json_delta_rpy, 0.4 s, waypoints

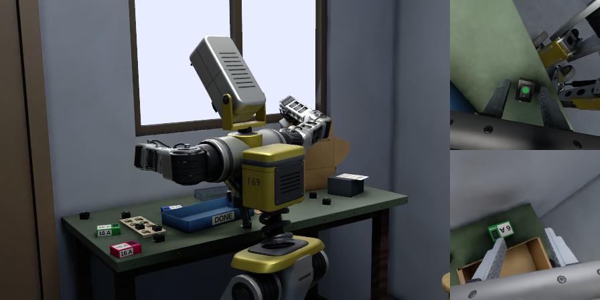R 416 -787 231, 25 -66 -71, -48 -72 50, 60. L 164 -143 26, -17 -12 -98, -58 81 0, 44. Base. Camera -998 1183 557, 68 -72 -16, -73 -68 -3

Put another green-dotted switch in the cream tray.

{"right": {"position": {"x": -0.5, "y": 0.7, "z": -0.5}}, "left": {"position": {"x": -0.6, "y": -0.8, "z": -1.5}, "rotation": {"roll": -0.1, "pitch": -0.1, "yaw": 0.0}, "grip": 0.16}, "base": {"forward": 0.3, "left": 0.1, "turn_left": 0.1}}
